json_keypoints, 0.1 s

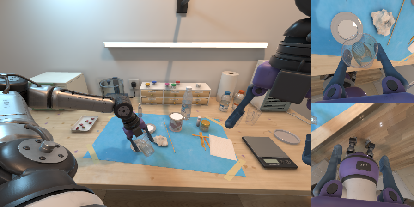R 371 67 353, 0 0 -100, 0 -100 0, 100. L 374 431 66, 28 -18 -94, 92 -23 32, 61. Camera 102 66 519, 60 64 -48, 73 -69 0
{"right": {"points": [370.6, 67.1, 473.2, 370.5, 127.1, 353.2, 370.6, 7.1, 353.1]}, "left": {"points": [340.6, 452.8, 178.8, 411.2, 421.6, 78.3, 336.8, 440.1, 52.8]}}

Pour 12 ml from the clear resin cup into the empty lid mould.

{"right": {"points": [370.6, 67.0, 473.3, 370.5, 127.0, 353.3, 370.6, 7.0, 353.3]}, "left": {"points": [341.7, 467.9, 174.6, 410.2, 426.0, 77.3, 337.9, 441.1, 51.3]}}
